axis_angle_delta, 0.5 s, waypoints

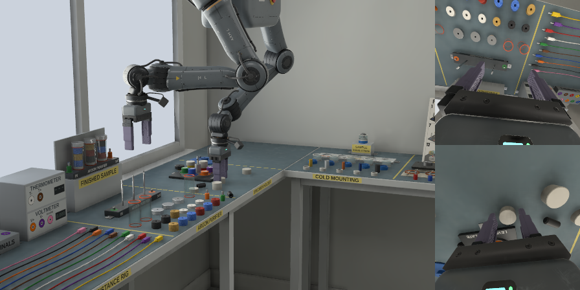R 160 -177 25, 0 -1 -100, 0 100 -1, 47. L 200 350 247, 0 0 -100, 0 100 0, 94. Base. Camera -930 2206 662, 41 -89 -19, -91 -42 -1

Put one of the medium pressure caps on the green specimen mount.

right position: -0.1 0.1 -0.4; rotation: 0.77 0.04 0.64 0.1; gripper: 0.7
left position: 0.0 0.0 0.0
base: 0.0 0.0 0.0
